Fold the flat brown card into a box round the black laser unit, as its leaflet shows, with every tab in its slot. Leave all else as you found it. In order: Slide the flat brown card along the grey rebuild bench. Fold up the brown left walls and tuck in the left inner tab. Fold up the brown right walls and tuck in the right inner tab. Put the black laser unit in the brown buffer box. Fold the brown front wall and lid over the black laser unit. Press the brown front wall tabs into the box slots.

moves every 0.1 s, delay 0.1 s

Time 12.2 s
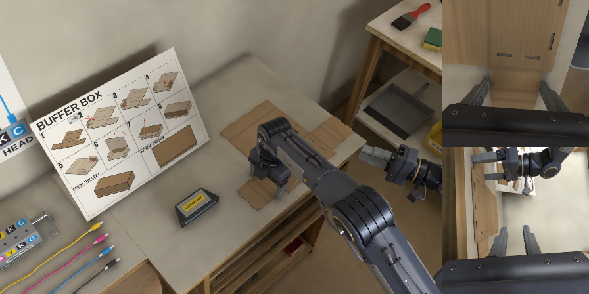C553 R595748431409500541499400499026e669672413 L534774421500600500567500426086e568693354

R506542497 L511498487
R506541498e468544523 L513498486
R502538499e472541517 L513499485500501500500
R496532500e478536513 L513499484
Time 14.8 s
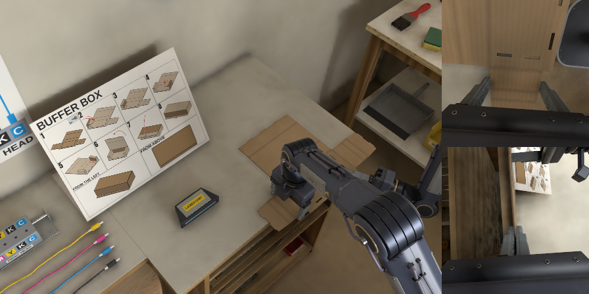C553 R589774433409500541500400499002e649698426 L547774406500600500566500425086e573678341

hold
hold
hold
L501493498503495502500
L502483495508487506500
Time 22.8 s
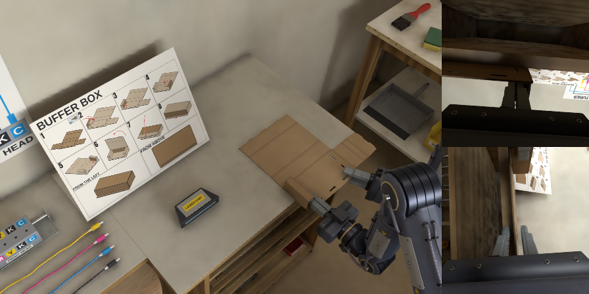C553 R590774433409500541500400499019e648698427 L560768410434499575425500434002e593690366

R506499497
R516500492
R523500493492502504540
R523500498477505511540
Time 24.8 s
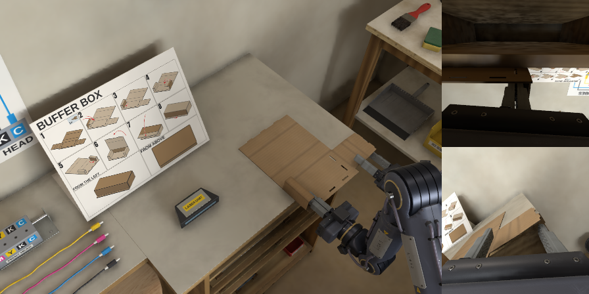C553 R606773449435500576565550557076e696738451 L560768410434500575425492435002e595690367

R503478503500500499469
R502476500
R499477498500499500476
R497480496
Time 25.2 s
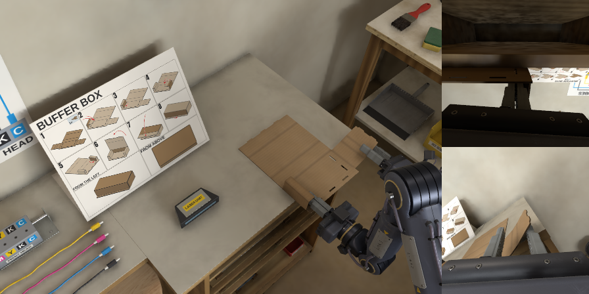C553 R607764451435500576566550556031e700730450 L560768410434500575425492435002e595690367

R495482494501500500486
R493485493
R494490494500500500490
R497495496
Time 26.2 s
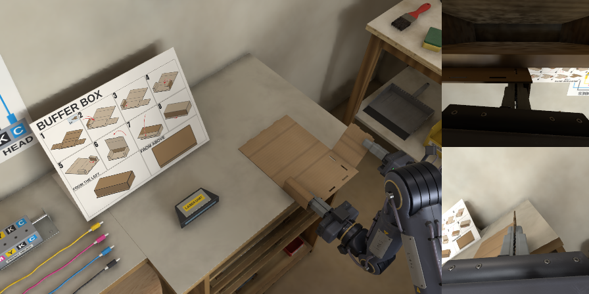C553 R604757449434500576566550557002e697725450 L560768410434500575425492434002e595690366

R490493491521499477500
R488494489526499471500
R487496487530500467500
R487498487531500465500
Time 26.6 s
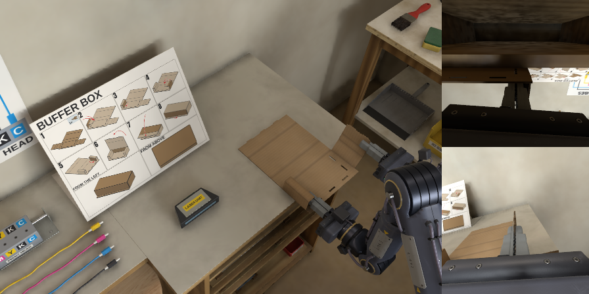C553 R601755446434500575575510566002e687714447 L560768410434500575425492434002e595690367

R487501488531500464500
R488503488532500464500
R489505489532500464500
R489506490533500463500
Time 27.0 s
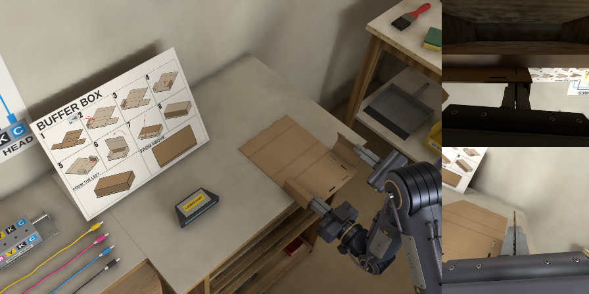C553 R595755441434500575562443554002e671703440 L560768410434500575425492434002e595690367

R491507491532500463500
R493508492533500463500
R495509494533500463500
R496509495533500464500
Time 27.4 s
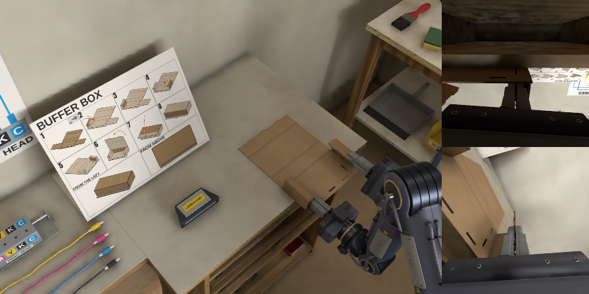C553 R591759437434500575517403515002e657697431 L560768410434500575425492434002e595690367

R497510496533500463500
R499510498534500463500
R500509499533500464500
R501508500532500465500
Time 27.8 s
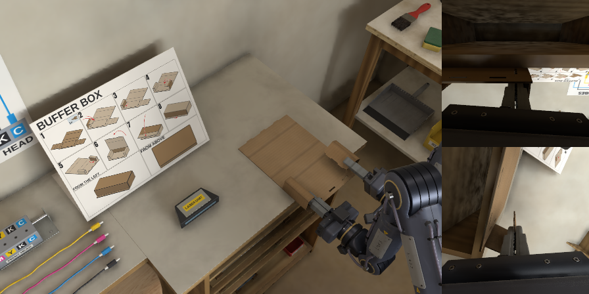C553 R590764436434500575464412468002e646693421 L560768410434500575425492434002e595690367

R502505501529500468500
R503503501526501472500
R503502501523501476500
R503501501521500479500
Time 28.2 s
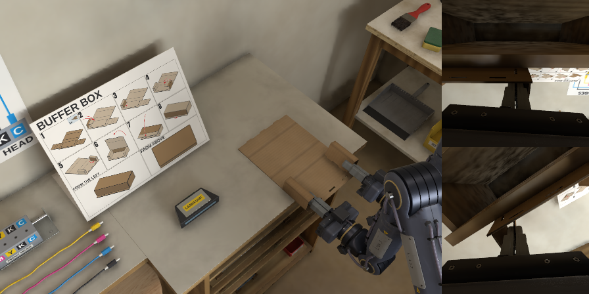C553 R590767436434501575431460440002e638691411 L560768410434500575425492434002e595690367

R503499501517500483500
R502499501513500487500
R501500500508500493500
R500501499505500498500
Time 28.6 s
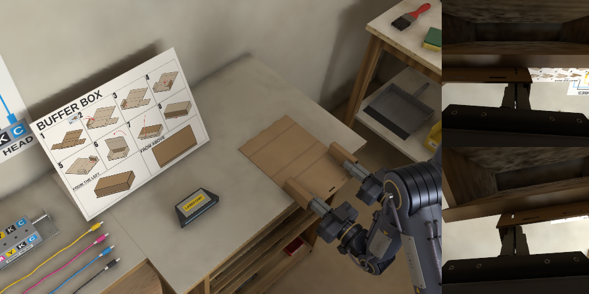C553 R591767437434501575425496434002e635689405 L560768410434500575425492434002e595690367

R500503499
R501505500
R501505500501500501500
R501504500
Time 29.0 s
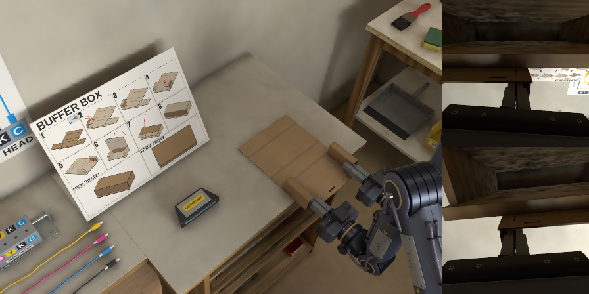C553 R591769437434500575425500434002e633691404 L560768410434499575425491434002e595691367

R501505500
hold
R501502500
R501501500
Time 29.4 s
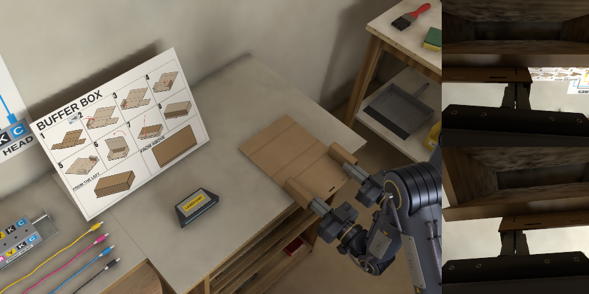C553 R591769437434499575425500434002e633692404 L560768410434498575425491434002e595691367

hold
hold
R498499503 L498499502501500496500
R495498506 L494498506504500493500
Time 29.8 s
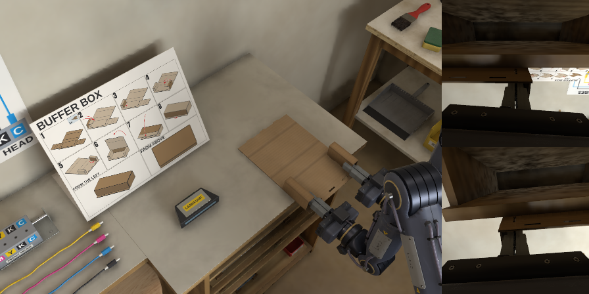C553 R591769437434500575425500434002e633692404 L560768410434499575425492434002e595691367

R490497512 L489497512504500494500
R486497516 L485498516
R484498518 L484499518
R484498518 L484499517500500499500
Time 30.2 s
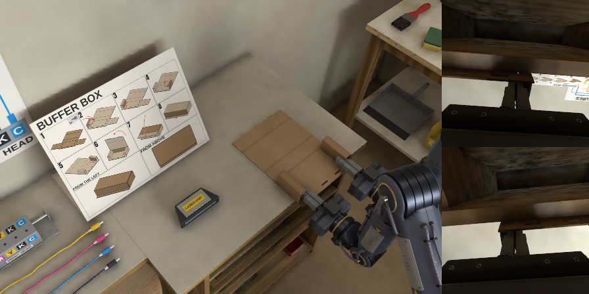C553 R586769443434500575425500434002e634691405 L555768416434499575425499434002e592690366

R486499516 L486499515e497502500
R489500513500500500500 L488500512500500499512
R494500508 L494501508
R497500504 L498501505
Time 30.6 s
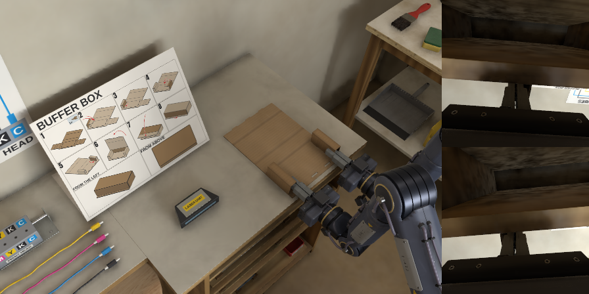C553 R580769450434500575425500434002e634692407 L549768423434499575425500434002e591691366

R499500501 L500500502
hold
hold
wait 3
L506499494
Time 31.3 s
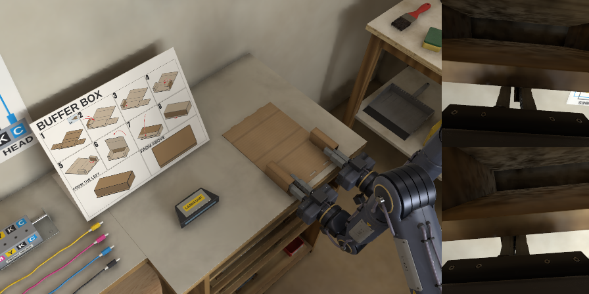C553 R579769450434500575425500434002e634692407 L549768424434500575425500434014e590691366

L513498487
L520496479
L521495473499500499540
L508494469488501493540
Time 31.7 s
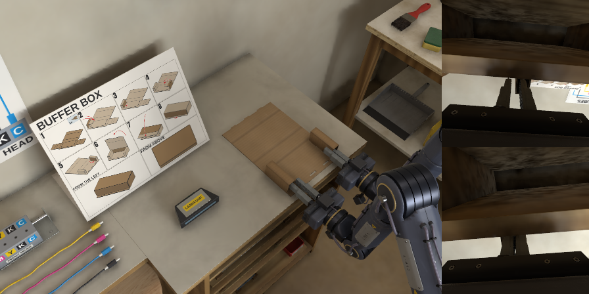C553 R579769450434500575425500434002e634692407 L554768419434500575425500434014e592690365

L493494468478502486540
L484496469474504482540
L483498473475507482540e484456420
L482498475476508482540
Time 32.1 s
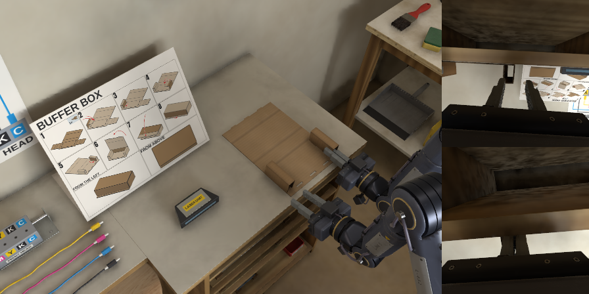C553 R579769450434500575425500434002e634692407 L553766406439531573422496437042e590672345

L482497475476507481538
L483496474476507480500
L484496474476506480500
L482496471473505481500
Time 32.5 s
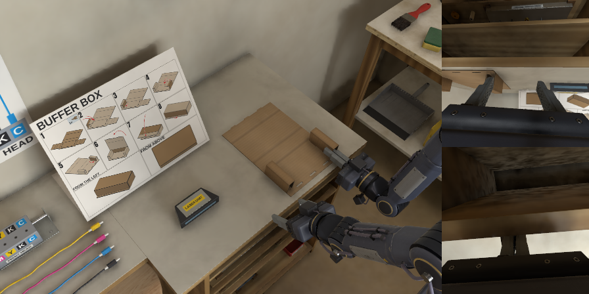C553 R579769450434500575425500434002e634692407 L545765395461568562415498448084e587661318

L482495469470503483500
L480494466467503483500
L478494463465504482500
L473494459468510485500
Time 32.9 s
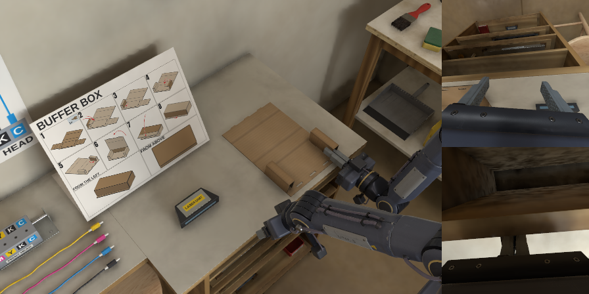C553 R579769450434500575425500434002e634692407 L536762382485595528412500453092e590661321

L467494459482524493500
L461495457494535498500
L460497457499538500500
L459498458500539501500
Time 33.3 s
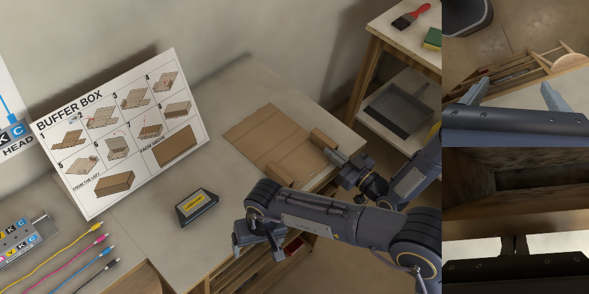C553 R579769450434500575425500434002e635692407 L521760365501600500401501483092e580666325

L458499458500539501500
L462499462500536501500
L469499468500531500500
L477498476500523500500
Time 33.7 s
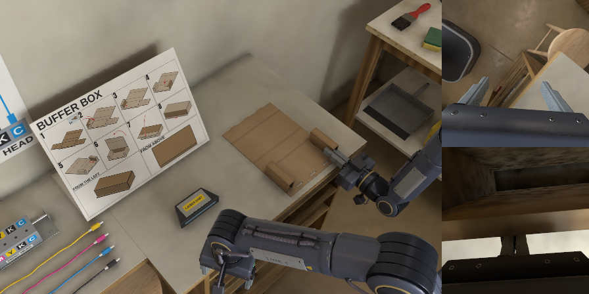C553 R579769450434500575425500434002e635692407 L503759347500600500408500539092e569670317

L489499488500511501500
hold
hold
L501498500
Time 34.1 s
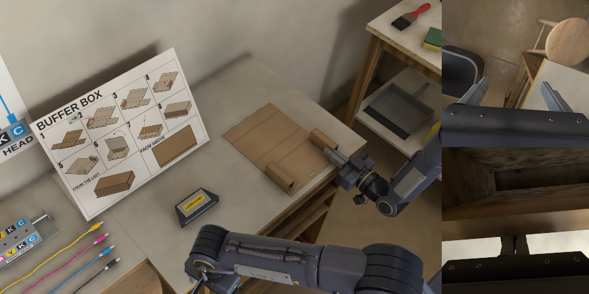C553 R579769450434500575425500434002e635692407 L497759341500600500418500557092e566672315

hold
R501499498 B501500498
R500499495500499500500 B503501496
R500500493500498500500 B505501494
R499500491 B507502492
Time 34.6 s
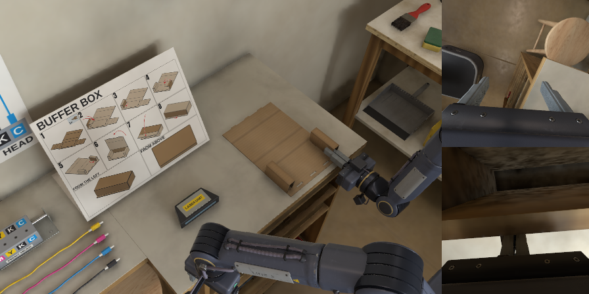C553 R579769450434500575425500434002e634692407 L497759342500600500418500557092e565672315

R499500489500498501500 B508502491
R499499487501497500500 B509502489
R499499485501497500500 B511502487
R498500484500497500500 B513503485
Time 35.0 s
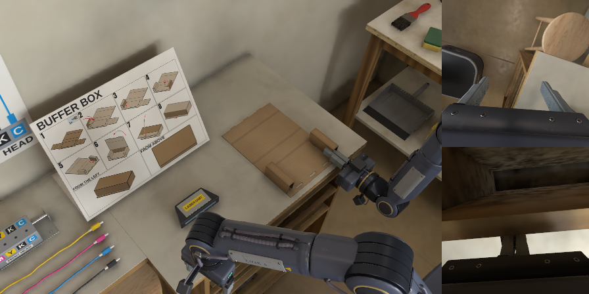C553 R579769450434500575425500434002e633692409 L495759349500600500420500559092e562672320

R498500482500497500500 B514503483
R498499482500497500500 B514503483
R498499480500496500500 B515503482
R498499479501496500500 B516503481
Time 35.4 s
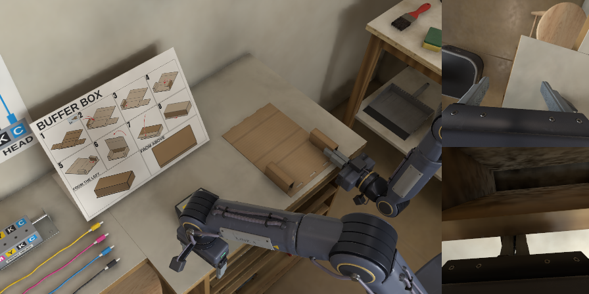C553 R579769450434500575425500434002e631692411 L491759360500600500423500563092e558672329

R498500479501496501500 B516504481
R498500480500496500500 B516504481
R497500479500496500500 B516503480
R497499480500497500500 B515503481
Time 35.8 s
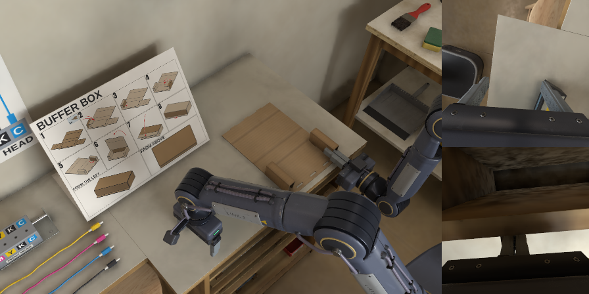C553 R579769450434500575425500434002e628692415 L488759374500600500426500568092e553672339

R498499480500497500500 B515503482
R498499481500496501500 B515503483
R498500483500497501500e493502492 B514503484
R498499483501497500500 B513503484
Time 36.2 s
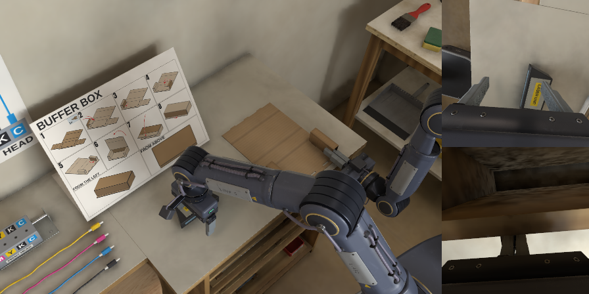C553 R579769450434500575425500434002e626692418 L486759388500600500430500571092e549672349

R498500484500497500500 B511503486
R499500487500498500500 B510502488
R500499489500498500500 B509502490
R500499491500498500500 B507502492
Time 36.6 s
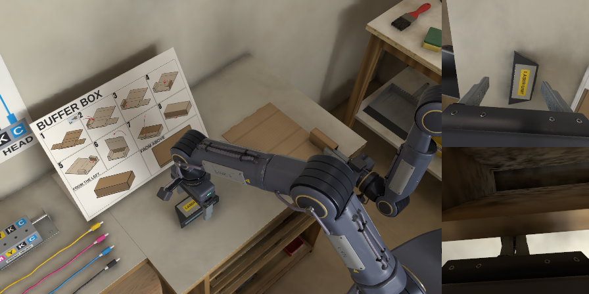C553 R579769450434500575425500434002e624692419 L485759398500600500433500574092e546672357

R500499493 B505501493
R500499495 B503501495
hold
hold
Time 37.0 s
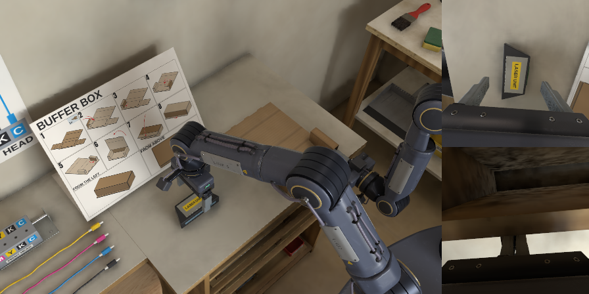C553 R579769450434500575425500434002e623692420 L485759404500600500435500576092e545672361

R501499499
hold
hold
L501511499500500500488
L501522499
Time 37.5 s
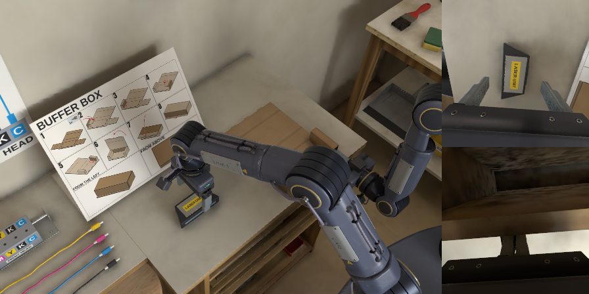C553 R579769450434500575425500434002e623692420 L484759404500600500435500576092e544672361

L501526500
L502524500
L502520499
L502515499
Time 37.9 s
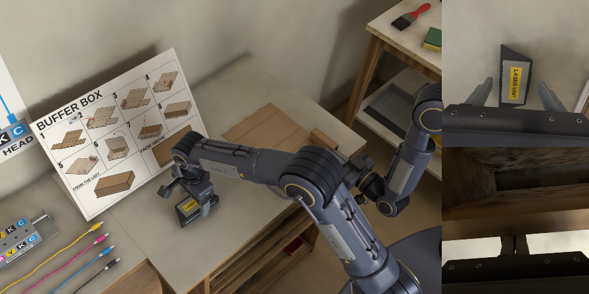C553 R579769450434500575425500434002e623692420 L484769404500600500435500576080e542675363

L501507500
hold
hold
L501499500500500500470
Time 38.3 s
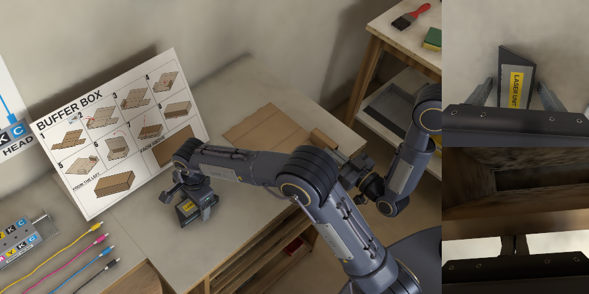C553 R579769450434500575425500434002e623692420 L485774404500600500435500576080e541676364

hold
hold
hold
hold
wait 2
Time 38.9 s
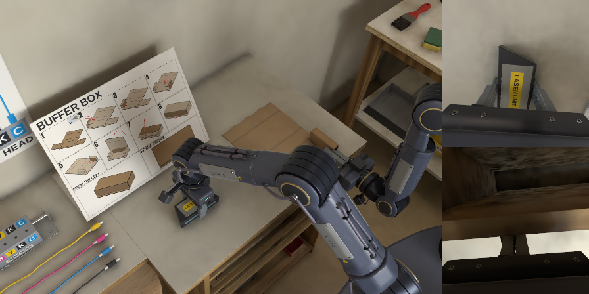C553 R579769450434500575425500434002e623692420 L485774404500600500435500576056e541676365

hold
L501498499
L501492499
L501485500
L501475500
L501467500
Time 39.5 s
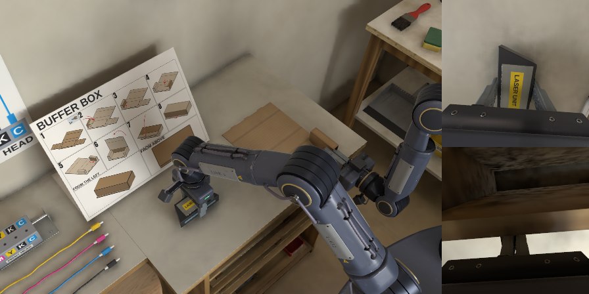C553 R579769450434500575425500434002e623692420 L485771404501600500435500576056e541675364

L502469499
L501476499
L501487500
hold
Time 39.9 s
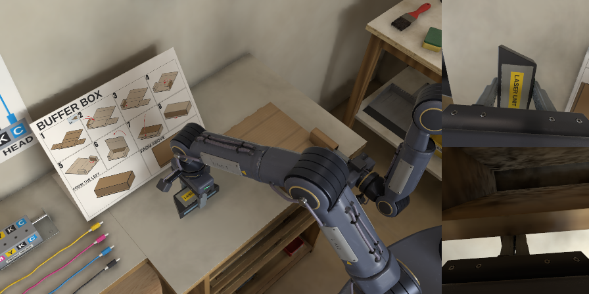C553 R579769450434500575425500434002e623692420 L485760403500600500435500576056e544672360

L502498500
hold
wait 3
L502498500
hold
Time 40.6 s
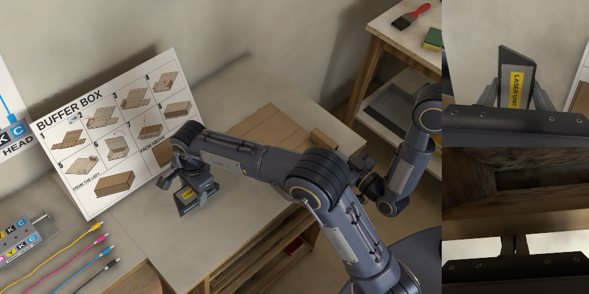C553 R579769450434500575425500434002e623692420 L485759404500600500435500576056e544672360

hold
hold
L515498506
L530498514
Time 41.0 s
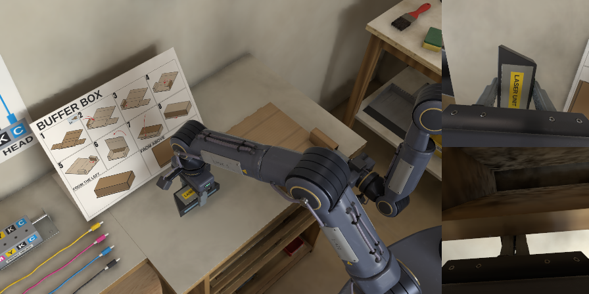C553 R579769450434500575425500434002e623692420 L485758404500600500435500576056e544672360

L543497521
L551497524e521489503
L555497525
L555498525
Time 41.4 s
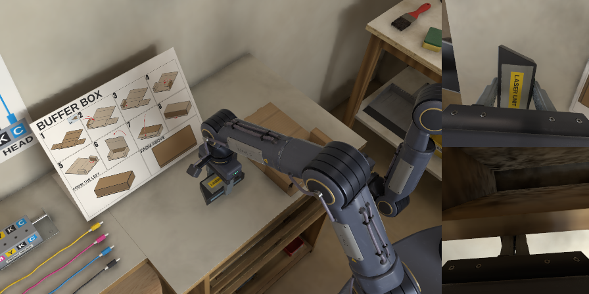C553 R579769450434500576424500434002e623692420 L504758413500600500435500576056e551668360

L554498525
L555497526
L555497526
L556498526
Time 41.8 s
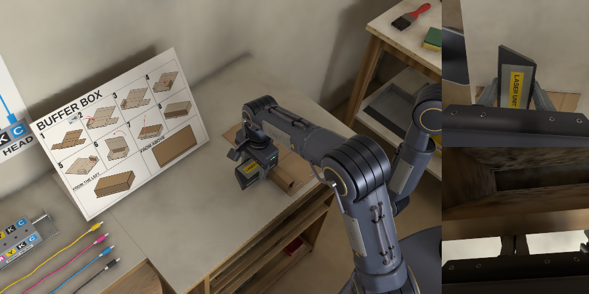C553 R579769450434500575425500434002e623692420 L527758424500600500435500576056e559664361

L554498526e520499514
L554498526
L552500524
L545504520
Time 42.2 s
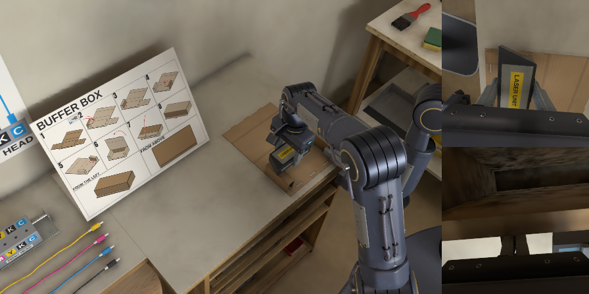C553 R579769450434500575425500434002e623692420 L551757436500600500435500576056e568664367

L528515513
L510526504
L501530499500499500500
L500526499
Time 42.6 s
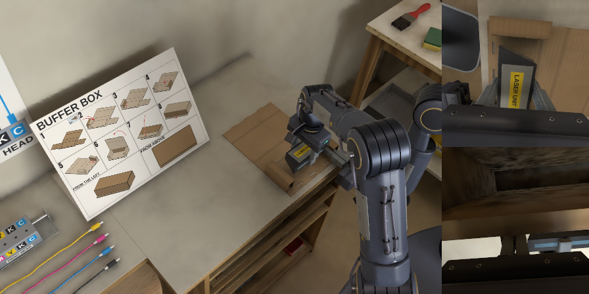C553 R579769450434500575425500434002e623692420 L560766440500600500435500576056e572666373

L500518500
L500511499500500500518
hold
hold
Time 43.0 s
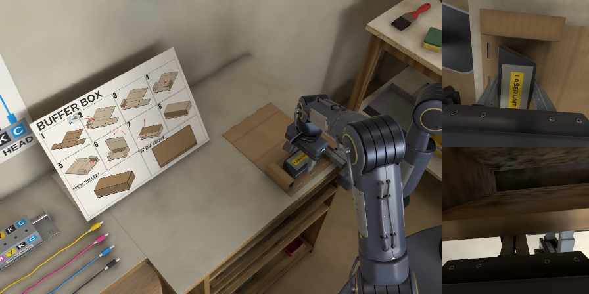C553 R579769450434500575425500434002e623692420 L560773440500600500434500575056e571668378

hold
hold
hold
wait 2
L501490499
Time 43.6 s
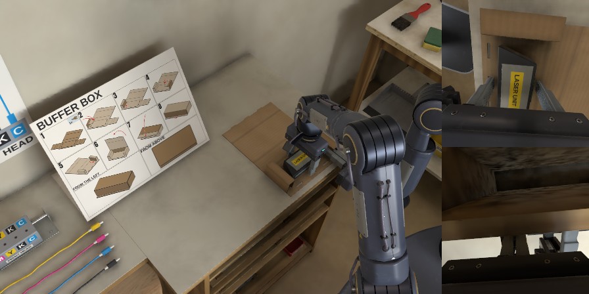C553 R579769450434500575425500434002e623692420 L560773440500600500434500575074e571668378

R501500499 L500479500501500500536
R501500499 L493472505500500500500
L485473511499500499500
L473481521498500498500e493511516
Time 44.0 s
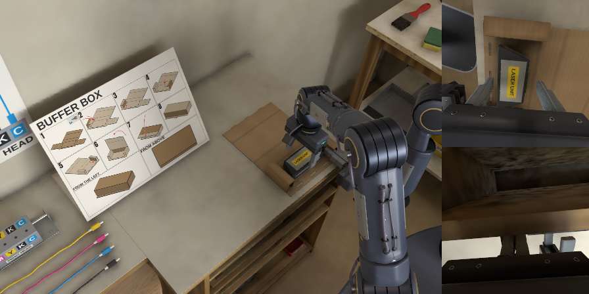C553 R579769450435500576424500435002e623692420 L558764442500600500434500575083e571667375

L465491527498500498500
L461496530498500498500
L459496531498500498500
R501499499502500501500 L461496530498500498500
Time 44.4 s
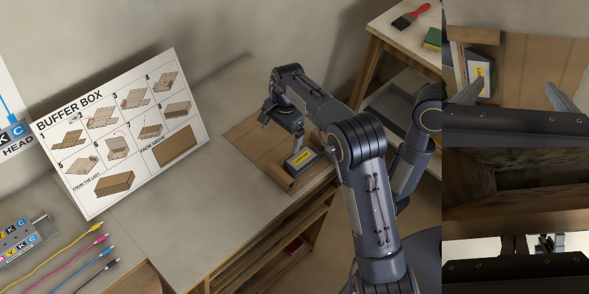C553 R579769450434500576424500434002e623692420 L543760454504600496434505575110e566674384

R501498499504500503500 L462497530498500499500
R502497498507500506500 L466503529
R502496498509500507500 L474510526500500500500
R502496498509500508500 L486511515
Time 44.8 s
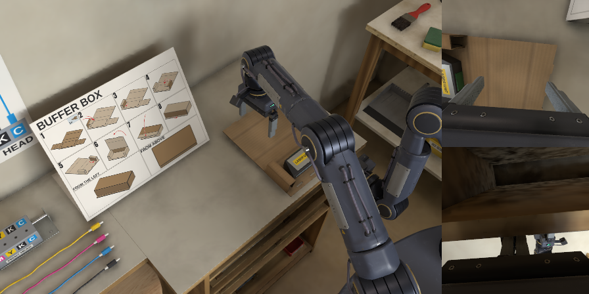C553 R580768450435492575424500434002e620695420 L527761466506600493435509575110e558692398

R502496498508500507500 L498507503
R502498498505500504500 L507499494
L511493488
R500501501496500496500 L513481485
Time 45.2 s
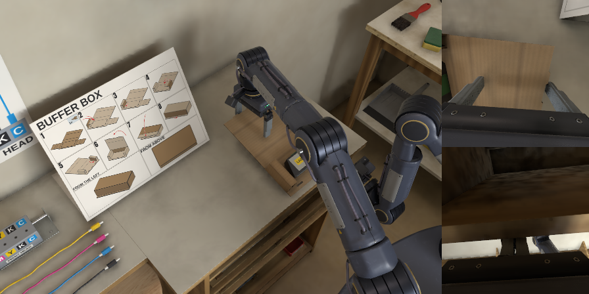C553 R580767449436481574425500434002e616702420 L526763467506600494435509575110e556698401

R499504502491500492500 L515470483
R498504502490501491500 L522463479
R498504502492501493500 L526460474
R499502501495500496500 L530461470
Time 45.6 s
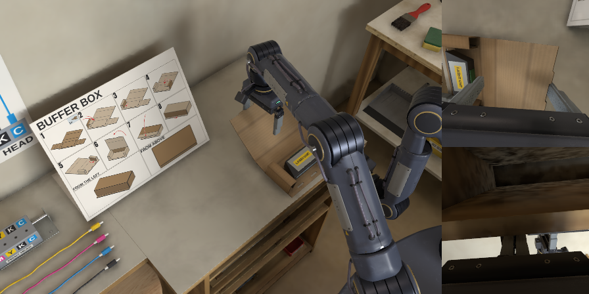C553 R580769450434497575425500434002e621694420 L532750460505600495434507575110e560684392

R499501501 L532464466
L534470463e516468462
L534477462e515472461
L534484462e511477461
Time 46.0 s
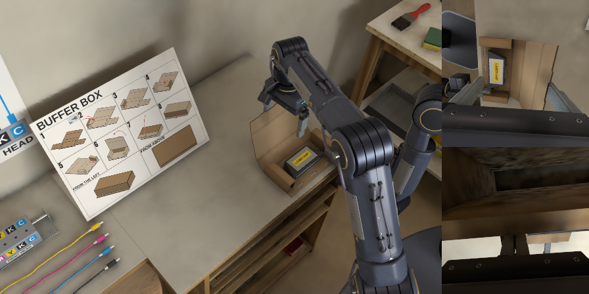C553 R580769450434500575425500434002e623692420 L546736445505600494434508575110e566669377

L532491463e508481462
L532499463
R500500500500501500500 L530505465
L528512468
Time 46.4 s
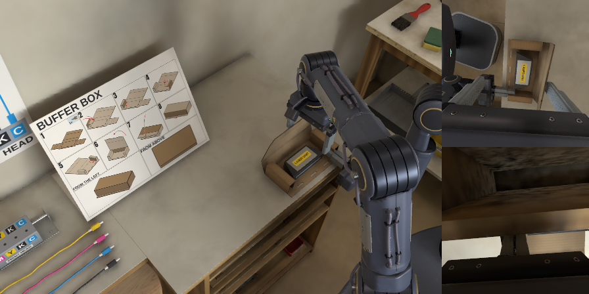C553 R579769450434500575425500434002e623692420 L559734430505600494434508575110e570660359

L527518470
L524524474
L519527478
L516530482
